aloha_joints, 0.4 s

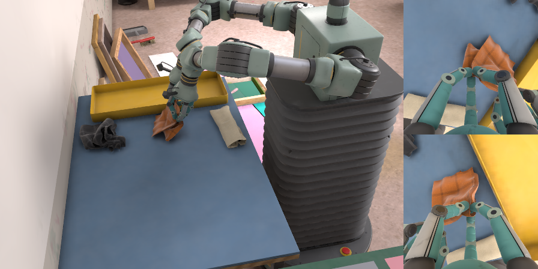R joints 94 37 -99 107 -134 92 14, 551 -167 88, 30 0 -95, -82 -51 -26, 4, tips 0 -12 146, 4 3 147, -11 6 144. L joints 107 -1 -119 86 -109 72 39, 550 -61 88, 30 0 -95, 84 -48 27, 3, tips 0 13 146, 4 -2 147, -11 -5 146. Torso joints 311. Base. Camera 619 1151 961, -10 -78 -62, -98 16 -5
[1.868, -0.019, -2.069, 1.507, -1.904, 1.262, 0.676, 0.02, 0.000, 0.013, 0.146, 0.004, -0.002, 0.147, -0.011, -0.005, 0.146, 1.632, 0.645, -1.724, 1.860, -2.331, 1.606, 0.244, 0.03, 0.000, -0.012, 0.146, 0.004, 0.003, 0.147, -0.011, 0.006, 0.144, 0.311, 0.000, 0.000, 0.000]

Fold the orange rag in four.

[1.850, -0.022, -2.098, 1.653, -2.031, 1.237, 0.882, 0.06, 0.000, -0.003, 0.137, -0.019, 0.011, 0.129, 0.011, 0.006, 0.132, 1.583, 0.682, -1.752, 2.009, -2.452, 1.603, 0.380, 0.03, 0.000, 0.004, 0.137, -0.017, -0.010, 0.130, 0.005, -0.003, 0.133, 0.311, 0.000, 0.000, 0.000]
